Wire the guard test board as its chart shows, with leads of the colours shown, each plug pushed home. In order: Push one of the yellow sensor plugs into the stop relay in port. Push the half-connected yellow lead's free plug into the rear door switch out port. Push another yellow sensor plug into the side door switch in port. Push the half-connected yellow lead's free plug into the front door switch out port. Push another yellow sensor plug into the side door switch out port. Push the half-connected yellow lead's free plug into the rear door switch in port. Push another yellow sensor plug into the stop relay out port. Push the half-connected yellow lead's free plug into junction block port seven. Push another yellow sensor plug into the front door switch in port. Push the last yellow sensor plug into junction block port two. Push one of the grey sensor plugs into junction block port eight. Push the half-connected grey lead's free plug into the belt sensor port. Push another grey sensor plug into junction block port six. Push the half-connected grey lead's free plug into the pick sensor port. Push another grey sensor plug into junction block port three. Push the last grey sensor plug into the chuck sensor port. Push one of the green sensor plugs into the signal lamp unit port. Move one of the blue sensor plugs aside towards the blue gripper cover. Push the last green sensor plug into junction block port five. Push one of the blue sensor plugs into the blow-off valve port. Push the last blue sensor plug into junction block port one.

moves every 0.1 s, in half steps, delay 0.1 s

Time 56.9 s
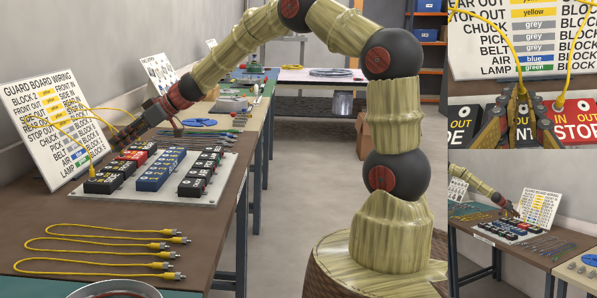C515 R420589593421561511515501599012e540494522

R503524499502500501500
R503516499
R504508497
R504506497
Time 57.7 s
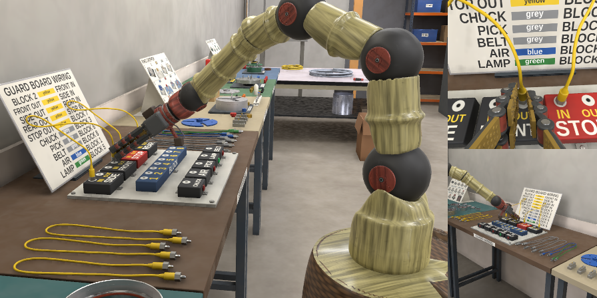C515 R420596593421560512515500599012e539498523

R503504499
hold
R503506499
R504510497
R504518497
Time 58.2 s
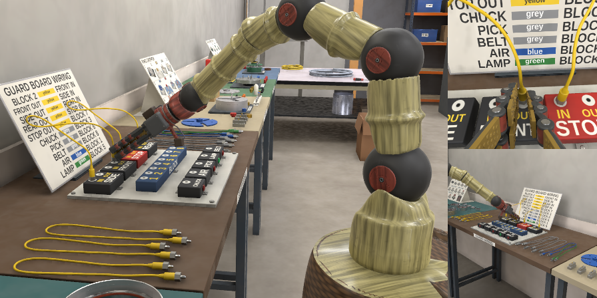C515 R420596593420560511514500599012e539498523

R504524497
R505528498
hold
hold
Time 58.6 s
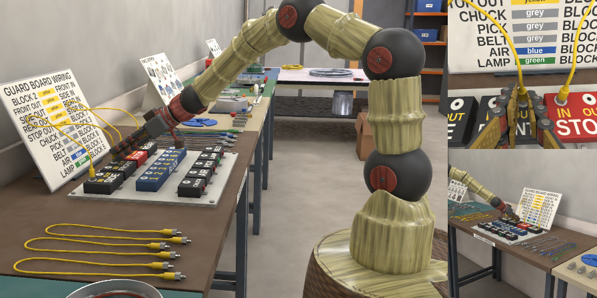C515 R420597593420559512514500599012e538499523

R504510497
R502502496
R501496498
R501492498
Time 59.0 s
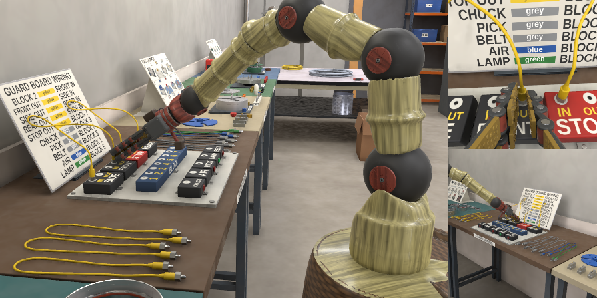C515 R420598593420559512514500599012e538499523

hold
hold
R501492498501500503511
hold
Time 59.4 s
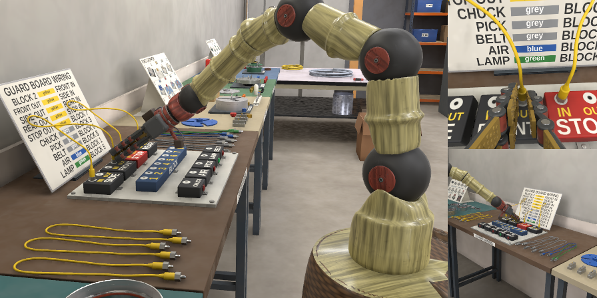C515 R420597593421560511515500599012e538498523

hold
R503492499500500500500
hold
R504498497
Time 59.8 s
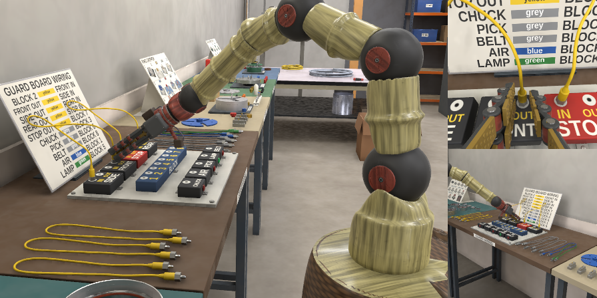C515 R420597593421560511514500599024e539498523

R504496497
R512488495
R523478496
R535460494
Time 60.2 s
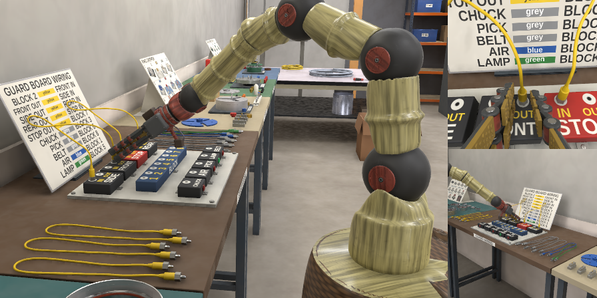C515 R421596593421560511514500599023e539498523

R541442493501500498500
R536432492498498492500
R526430494494496485500
R516434495493496480500
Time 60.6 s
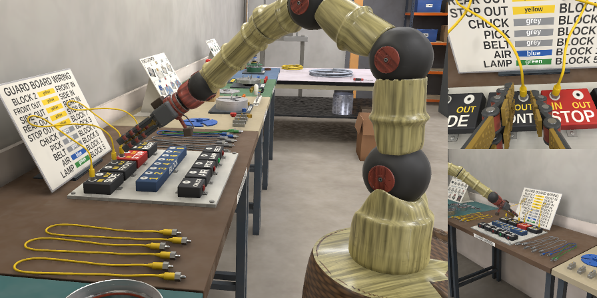C515 R428586591422561511514500599023e545491519

R513442493492496477500
R515448476492496477500
R520456456491496475500
R525470434490496469500
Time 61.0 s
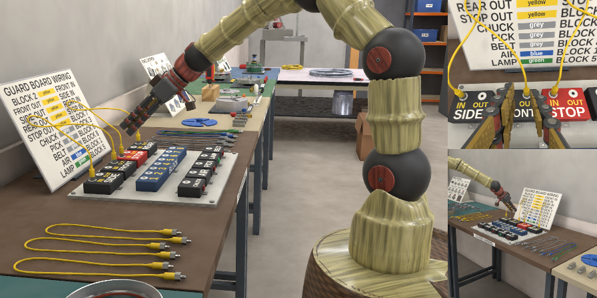C515 R431575590431572505512504599023e546482517

R525486420488496464500
R526504411488494459500
R524510411488494459500
R525512409486494458500
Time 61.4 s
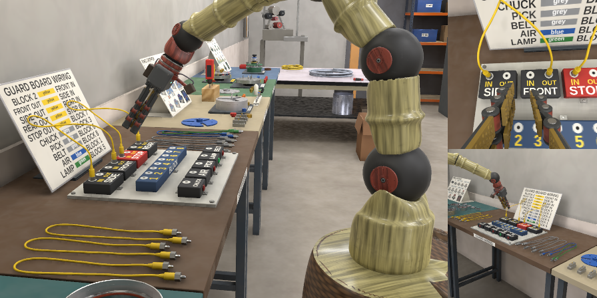C515 R435572575450586498510508599023e546477511

R525512409485494460500
R524514406485494460500
R524516406488494459500
R524516406488494459500
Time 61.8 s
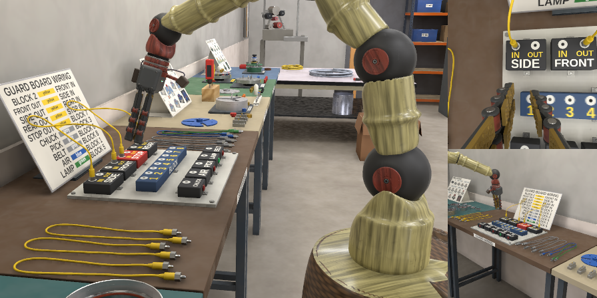C515 R440575556475596488509515598023e541477508

R524514406488494459500
R524514406486496458500
R524518406486496458500
R524518406487494461500
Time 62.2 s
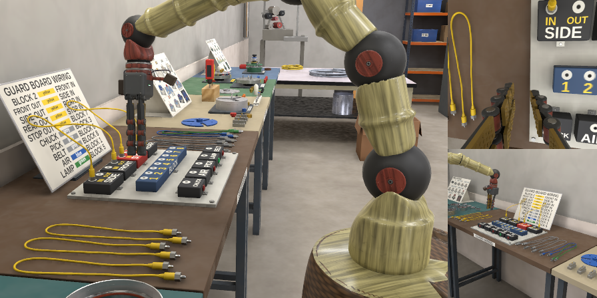C515 R444579538503598480511519598023e532480506

R524518406487494461500
R524518406488494459500
R524524406486494458500
R521536409488494459500
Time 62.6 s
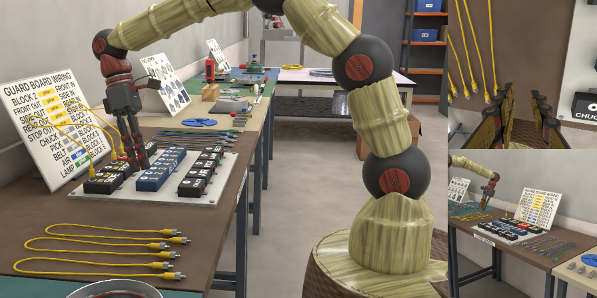C515 R449583519531591474513524596023e522485503

R517548418489494462500
R510560437491496470500
R504560459494498483500
R504538480497500494500
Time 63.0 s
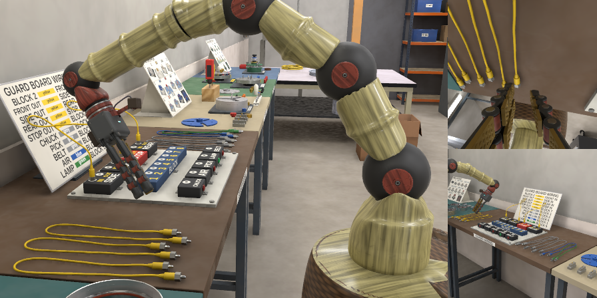C515 R452592503554578470516526595023e508495500

R505510491
R504496497
R501496498500500500500
R501498498
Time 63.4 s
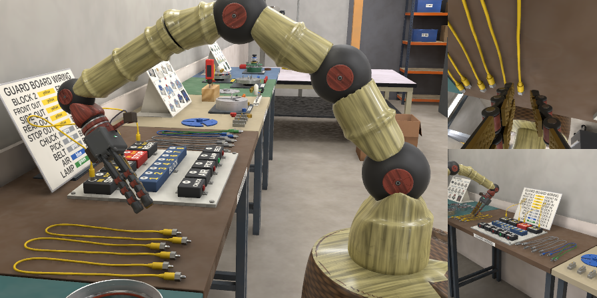C515 R452597500556576468516527595023e506498499

hold
R505498498
R520502493
R537508486
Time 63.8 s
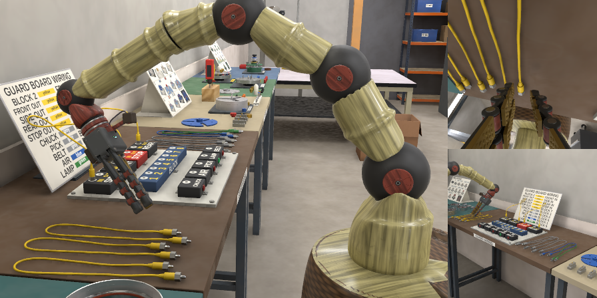C515 R452598500557576468516527595023e505498499

R552514481
R557520479
R546528479498500499500
R526532482
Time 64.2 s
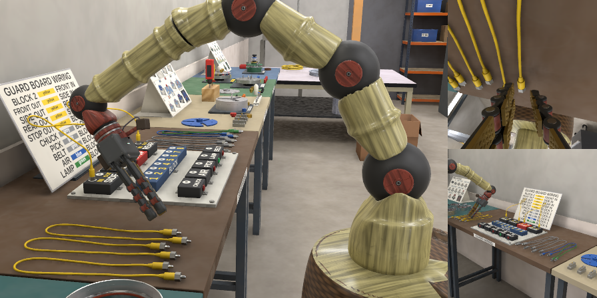C515 R461601497557576468516527595023e510494498

R509530487
R502520492
R501512494
R502508496
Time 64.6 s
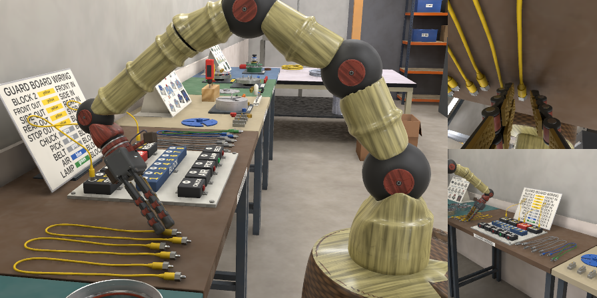C515 R464607494557576468516528595023e510495497

R504504497
hold
R504502497500500500477
hold
hold
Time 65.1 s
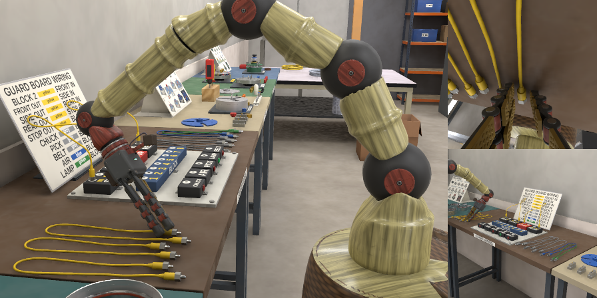C515 R464608494557576468516527595023e509496497

hold
hold
hold
hold
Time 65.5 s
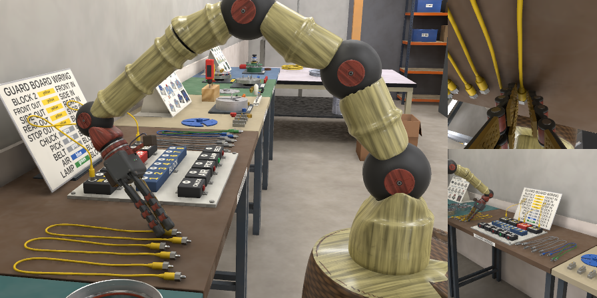C515 R464608494557576468516528595013e509496497

hold
hold
hold
R500472504503502504500
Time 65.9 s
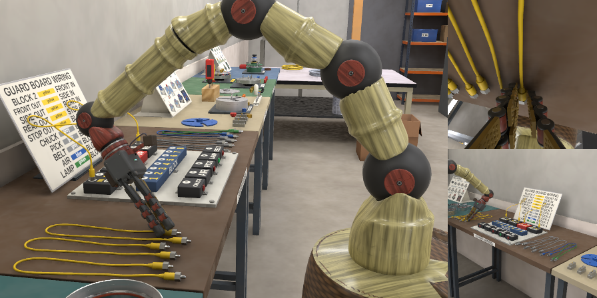C515 R464608494557575468516528595012e509496497

R497442510503502511500
R494408515505504523500
R497396519505504532500
R487394527508504539500
